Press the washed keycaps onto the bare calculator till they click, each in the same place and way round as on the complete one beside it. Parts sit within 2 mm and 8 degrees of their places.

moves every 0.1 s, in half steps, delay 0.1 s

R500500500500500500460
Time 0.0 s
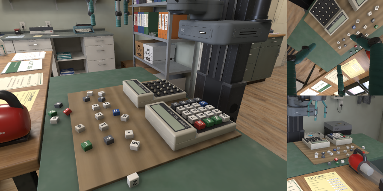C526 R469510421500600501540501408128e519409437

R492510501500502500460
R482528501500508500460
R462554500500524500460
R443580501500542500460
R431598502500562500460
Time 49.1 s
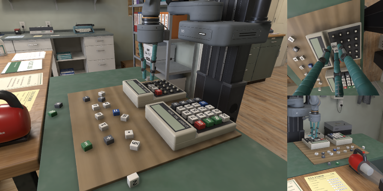C526 R504558422500600500559500581027e516432445

R502524498
R500522498
R500514500
R500504500498500500510
R500500502500500500505
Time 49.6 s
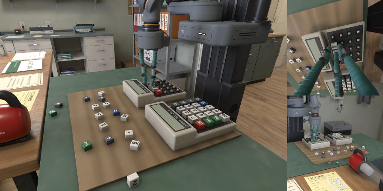C526 R504564422500600500559500581027e515435442

R500500500500500500500
hold
R500500500
R500498502
hold
R498498500
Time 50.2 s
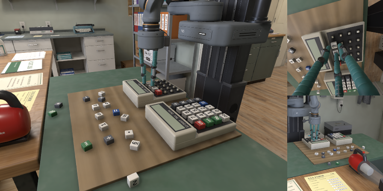C526 R504564422500600500559500581032e515435443

R498498500500500500468
R498498502
R499500504
R499500504
R499500504
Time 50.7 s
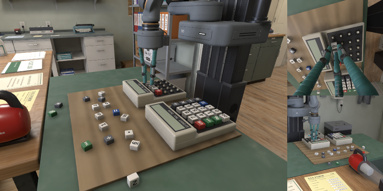C526 R504563423500600500559500581020e515435443

R498504502
R496508503
R495508507
R496508511
R497514509
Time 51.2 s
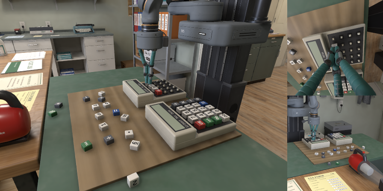C526 R503564424500600500558500581002e514436443

R499520506
hold
R499518506
hold
hold
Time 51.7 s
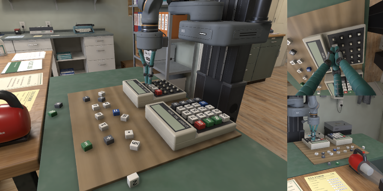C526 R503565424500600499559501581002e513436443

R499496506502502500500
R499470504502506500531
R494430489500514500500
R489406471500524500500
R472432442500534500500
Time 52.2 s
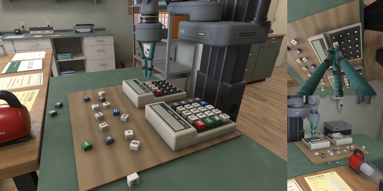C526 R502554423500600500565501576010e515430447

R457476414500540498500
R445508394500542498500e465544439
R440522384500542500500e459554424
R442524386500544500500e456558418
R441524382498544502500
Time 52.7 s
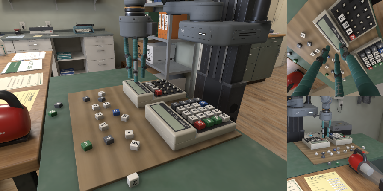C526 R489551398500600500588499547037e509434437

R439524382496542503500
R439524382496542503500
R441526382498544502500
R441528382498542502500
R441528382496542503500
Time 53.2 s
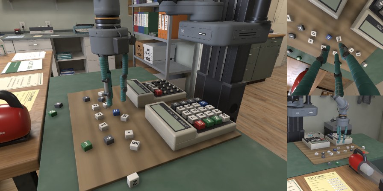C526 R472558366500600501600500507037e497452412

R440530384496542503500
R446532396496540503500
R454532410496534503500e492588426
R470528440496524503500
R482522468496516503500
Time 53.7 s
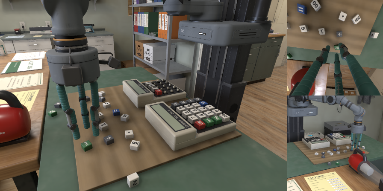C526 R459567339500600500596500471037e491475388

R489512486
R495504495498502502500
hold
hold
hold
